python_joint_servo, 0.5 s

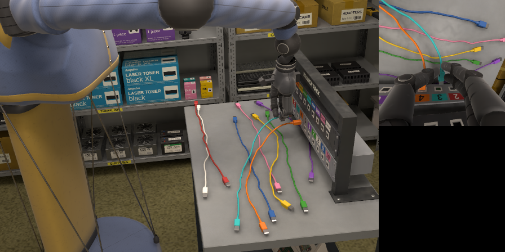R joints 98 21 -110 92 -64 13 49, 795 15 86, -6 17 -98, -39 91 18, 5, tips 0 -16 176, 15 7 178, -15 16 179. Torso joints 779. Base. Camera 883 -1335 802, -26 83 -49, 96 25 -7
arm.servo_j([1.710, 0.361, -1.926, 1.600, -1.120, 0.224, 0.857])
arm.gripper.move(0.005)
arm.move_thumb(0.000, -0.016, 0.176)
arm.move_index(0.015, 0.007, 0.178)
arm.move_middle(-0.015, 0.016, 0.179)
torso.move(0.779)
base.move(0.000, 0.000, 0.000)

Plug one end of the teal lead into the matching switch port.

arm.servo_j([1.696, 0.367, -1.918, 1.597, -1.111, 0.204, 0.899])
arm.gripper.move(0.000)
arm.move_thumb(0.000, -0.009, 0.173)
arm.move_index(0.015, 0.001, 0.175)
arm.move_middle(-0.015, 0.008, 0.176)
